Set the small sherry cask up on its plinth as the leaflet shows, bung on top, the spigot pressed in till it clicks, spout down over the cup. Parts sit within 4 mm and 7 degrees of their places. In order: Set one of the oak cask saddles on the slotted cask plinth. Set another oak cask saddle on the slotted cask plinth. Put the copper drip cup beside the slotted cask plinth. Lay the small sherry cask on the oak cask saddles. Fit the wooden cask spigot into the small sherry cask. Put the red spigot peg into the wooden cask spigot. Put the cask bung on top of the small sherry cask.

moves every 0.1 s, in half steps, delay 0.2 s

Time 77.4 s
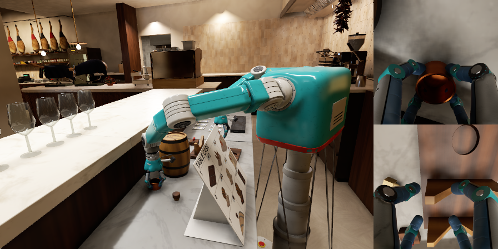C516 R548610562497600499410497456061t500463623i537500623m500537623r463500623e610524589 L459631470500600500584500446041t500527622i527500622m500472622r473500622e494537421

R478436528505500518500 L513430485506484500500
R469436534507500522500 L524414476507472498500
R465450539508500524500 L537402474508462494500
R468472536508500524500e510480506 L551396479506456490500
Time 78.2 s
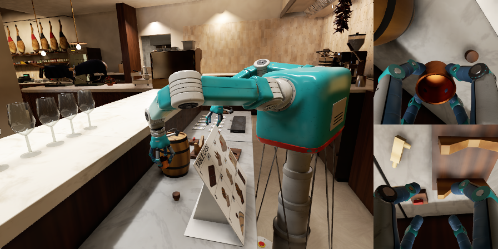C516 R537594573474596505413479455061t500463623i537500623m500537623r463500623e615515593 L475596466512599507598489485041t500527622i527500622m500473622r473500622e501517404

L581428556489480461500
L586438566488476462500e479500545
L588452573487472467500e479500548
L585468581484466470500
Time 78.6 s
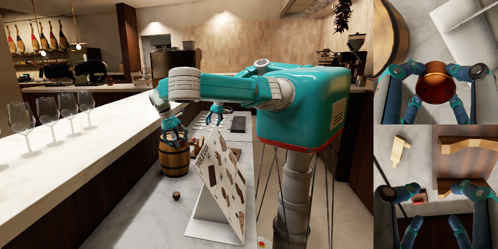C516 R537595573474596505413479455061t500463623i537500623m500537623r463500623e615515593 L493580477538592503592462503041t500527622i527500622m500473622r473500622e499515410

L579488589480462471500
L572502599476460476500
L570514602469464481500
L571522601464468484500e484528611
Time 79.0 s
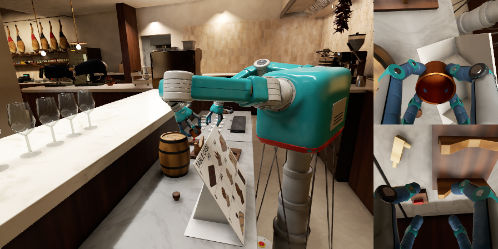C516 R537595573474596505413479455061t500463623i537500623m500537623r463500623e615515593 L511577497556583503578447533041t500527622i527500622m500472622r473500622e493519425

L577528590465466491500e493518607
L585534581470464500500
L593542570475462513500
L597550560480462522500
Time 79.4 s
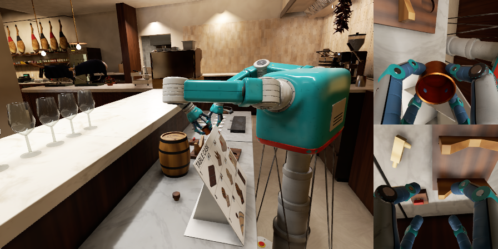C516 R537595573474596505413479455061t500463623i537500623m500537623r463500623e615515593 L530585519561579497560456567041t500527622i527500622m500472622r473500622e491524448

L595558553489462533500
L592566550497464543500
L585572552504472549500
L577578552509482551500
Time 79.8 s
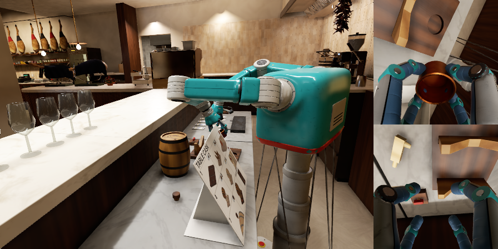C516 R537595573474596505413479455061t500463623i537500623m500537623r463500623e615515593 L549599531537593505548476584041t500527622i527500622m500473622r473500622e495523467

L562580550513492549500
L545578546512498543500
L529562534510500531500
L518544519508500518500
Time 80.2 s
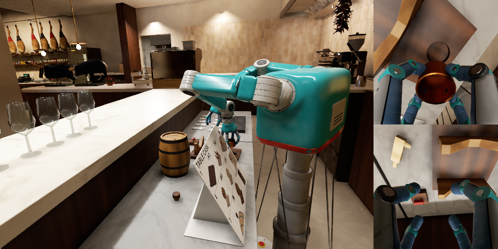C516 R537595573474596505413479455061t500463623i537500623m500537623r463500623e615515593 L560615541507599512550486585041t500527622i527500622m500473622r473500622e510524493

L507522507505500510500
hold
hold
hold
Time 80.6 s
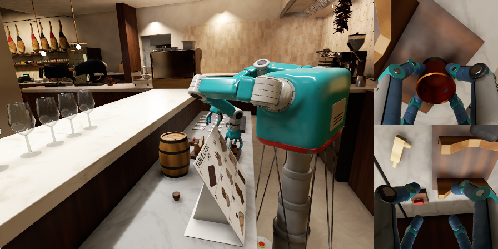C516 R537595573474596505413479455061t500463623i537500623m500537623r463500623e615515593 L562622543499599516552487585041t500527622i527500622m500473622r473500622e515528499

L499508501
L499518501503500500500
L500516500
L501508499
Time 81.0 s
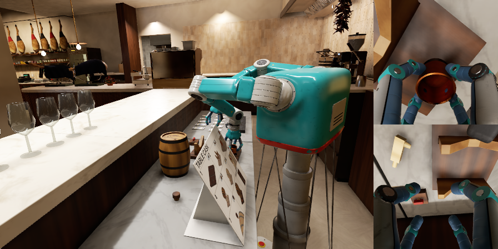C516 R537595573474596505413479455061t500463623i537500623m500537623r463500623e615515593 L561624544499599517552486585041t500527622i527500622m500473622r473500622e515530499

L501504496
L502502491499500499500
L500504494490500499500
L500506503484500499500
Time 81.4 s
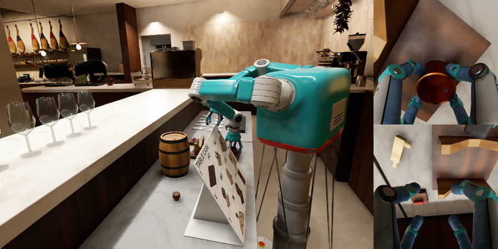C516 R537595573474596505413479455061t500463623i537500623m500537623r463500623e615515593 L561626543499599517552486585041t500527622i527500622m500473622r473500622e515531499

L500506508480500498500
L502506507480500498500
L500508503e515510510
L500512500497500500500e509508505
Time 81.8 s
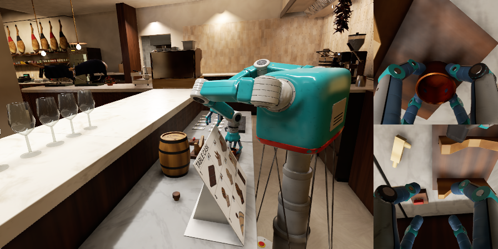C516 R537595573474596505413479455061t500463623i537500623m500537623r463500623e615515593 L561628544500600503551497586041t500527622i527500622m500472622r472500622e519533501

L500512500i462500476e506508505
hold
hold
hold
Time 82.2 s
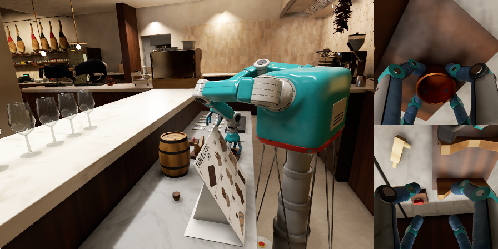C516 R537595573474597505413479455061t500463623i537500623m500537623r463500623e615515593 L561629544500600501551499586041t500527622i527500622m500473622r472500622e520534502

Lt500478489i469500484m500531484r532500483
Lt500492497i488500496m500512496r512500496
L500500500t500501500i501500500m500499500r499500500
R499498501 L501498499t500502500i501500500m500498500r498500500
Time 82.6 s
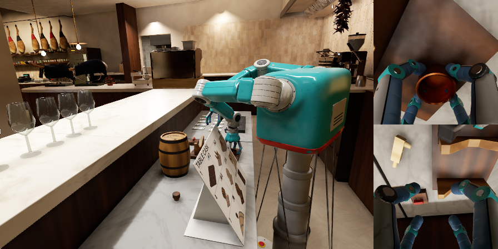C516 R537595573474596505413479455061t500463623i537500623m500537623r463500623e615515593 L561629544500600502551499586042t500528622i527500622m500472622r472500622e520534502

R487498521 L500492497t500503500i502500500m500497500r497500500
R478498540 L500482497t500503500i503500500m500497500r496500500
R483498552 L500464500503500500500t500510500i511500500m500490500r489500500
R497496548 L501446499506500502500t500509501i510500501m500491501r491500501
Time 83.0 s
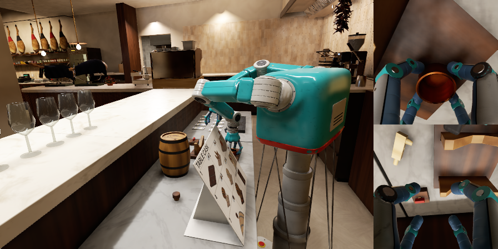C516 R534595577474596505413479455061t500463623i537500623m500537623r463500623e615517593 L561628544500600502551499586049t500531622i530500622m500469622r469500622e519533502

R521496527 L501428499514500505500m500493501
R544496502 L501416499523500504500
R551496479e530470521 L503418497527500506500t500501500
R548498470 L503428497529500507500i501500500m500499500
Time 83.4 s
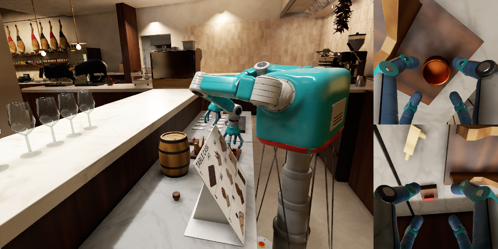C516 R538595584474596505413479455061t500463623i537500623m500537623r463500623e619517596 L561614544498599512552491585066t500540623i540500623m500460623r460500623e516521499

R530498478 L503456497519500503500
R512498492
hold
hold
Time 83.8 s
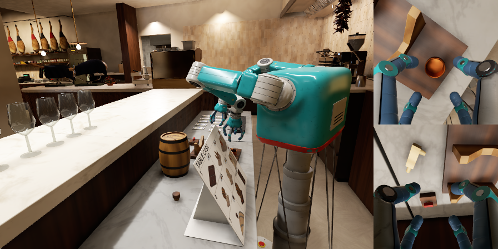C516 R545595580474596505413479455061t500463623i537500623m500537623r463500623e622513599 L561604544495597525552481583067t500540623i540500623m500460623r460500623e514514496

B500500501
B500500510
B500500527
R500498497 L500498497501498501500 B500501545
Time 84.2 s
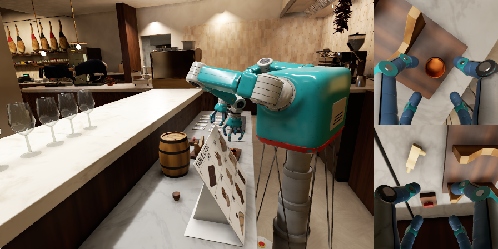C516 R544594579474596505414479454061t500463623i537500623m500537623r463500623e621513599 L561604544495597525551481584067t500540623i540500623m500460623r460500623e514514495

R498498496 B500502555
L499498499500500500500 B500504559
B500506557
B500508547
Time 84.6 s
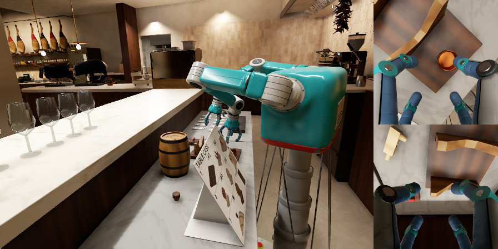C516 R531595567474596501421479442061t500463623i537500623m500537623r463500623e605514598 L553604534491597524538481591067t500540623i540500623m500460623r460500623e514514479

B500510529
B499512510
R504498502 L504498502
hold
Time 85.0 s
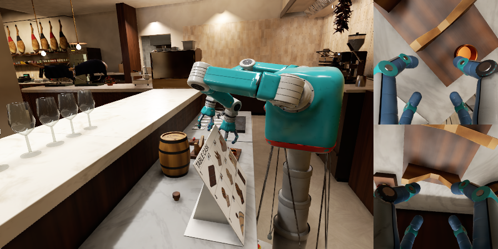C516 R523595558474597499427479434061t500463623i537500623m500537623r463500623e593514596 L548604529489597523528481594067t500540623i540500623m500460623r460500623e515514470

hold
hold
hold
R502496499
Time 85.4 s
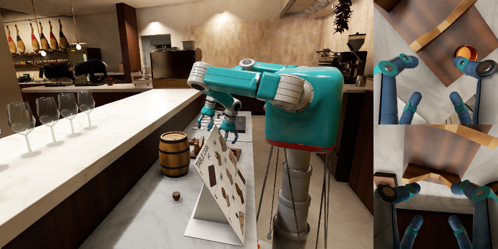C516 R523595559474596499428479434061t500463623i537500623m500537623r463500623e593514597 L548604529488597523528481594067t500540623i540500623m500460623r460500623e515514470

hold
hold
hold
B500500498
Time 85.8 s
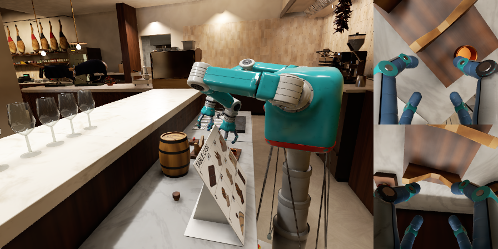C516 R523595559474596499427479434061t500463623i537500623m500537623r463500623e594514597 L549604529488597523529481594067t500540623i540500623m500460623r460500623e515514470

B500500488
B498500471
R506496501 B497499457
L507496500 B497497454
